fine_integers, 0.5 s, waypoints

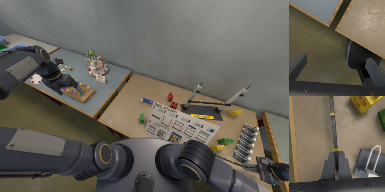R 30 -621 100, 9 24 -97, 93 -38 0, 5. L 369 410 402, 0 0 -100, 0 -100 0, 110. Base. Head 0 54. Camera 43 -1 831, 58 0 -81, 0 -100 0
2978,-62101,10028,-24730,-16576,-3198,549,36942,41041,40200,-31415,1,11,11000,0,0,0,19,9499

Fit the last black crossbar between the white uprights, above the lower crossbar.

17351,-62533,23600,-24206,-17259,-3171,23,36983,41039,40192,-31414,0,13,11000,-4,-8,0,32,9497
